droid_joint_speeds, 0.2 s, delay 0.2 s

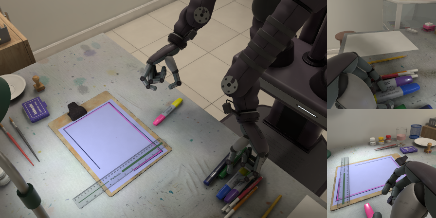R joints -4 9 -5 134 30 -17 5, 542 -217 840, 36 50 -79, 82 -58 0, 20, tips 15 16 122, 15 68 123, 7 35 79, -9 32 70, -22 32 62. L joints -54 49 -36 111 119 -48 1, 556 110 763, 58 5 -81, 7 -100 -1, 8, tips 16 -24 139, 16 -60 139, 6 -35 80, -9 -32 70, -22 -32 63. Torso joints 393. Camera 1009 310 1523, -45 -50 -74, -75 66 0

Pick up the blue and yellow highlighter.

[-0.01, 0.00, -0.01, 0.00, 0.02, 0.00, -0.02, 0.83, 0.000, 0.000, 0.000, 0.000, 0.000, 0.000, 0.000, 0.000, 0.000, 0.000, 0.000, 0.000, 0.000, 0.000, 0.000, 0.00, 0.00, 0.00, 0.00, 0.00, 0.00, 0.00, 0.94, 0.002, -0.010, 0.000, 0.000, 0.000, 0.000, 0.000, 0.000, 0.000, 0.000, 0.000, 0.000, 0.000, 0.000, 0.000, -0.001]
